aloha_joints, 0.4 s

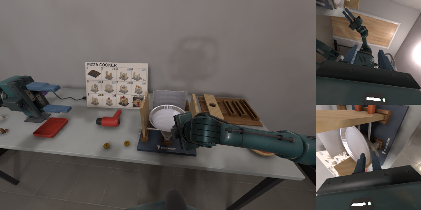R joints 68 32 -81 126 34 -84 -22, 445 -27 917, 62 24 -75, -69 -29 -67, 18. L joints 87 92 -92 99 0 82 -5, 360 311 1101, 0 -100 -1, 0 -1 100, 60. Torso joints 356. Base. Camera 115 10 1297, 78 9 -61, 11 -99 0
[1.510, 1.601, -1.602, 1.734, -0.006, 1.435, -0.094, 0.54, 1.194, 0.553, -1.413, 2.202, 0.599, -1.464, -0.378, 0.16, 0.356, 0.000, 0.000, 0.000]

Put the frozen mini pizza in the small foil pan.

[1.510, 1.602, -1.602, 1.735, -0.006, 1.434, -0.094, 0.54, 1.211, 0.556, -1.396, 2.230, 0.627, -1.494, -0.372, 0.16, 0.356, 0.000, 0.000, 0.000]
